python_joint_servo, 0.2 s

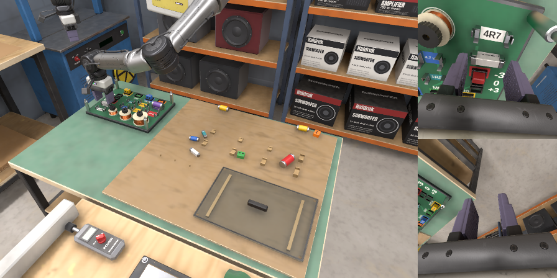R joints 75 79 -87 131 -99 83 -106, 360 -360 228, 0 0 -100, -38 -93 -1, 32. L joints 66 3 -98 81 67 -77 95, 451 -86 52, 0 0 -100, 21 -98 0, 54. Torso joints 510. Base. Camera 1029 918 744, -60 -46 -66, -60 80 0
right.servo_j([1.313, 1.386, -1.513, 2.286, -1.736, 1.448, -1.848])
right.gripper.move(0.032)
left.servo_j([1.143, 0.050, -1.718, 1.409, 1.162, -1.353, 1.651])
left.gripper.move(0.054)
torso.move(0.510)
base.move(0.000, 0.000, 0.000)

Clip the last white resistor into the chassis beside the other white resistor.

right.servo_j([1.312, 1.384, -1.514, 2.287, -1.737, 1.447, -1.845])
left.servo_j([1.186, 0.120, -1.691, 1.522, 1.188, -1.399, 1.661])
left.gripper.move(0.064)
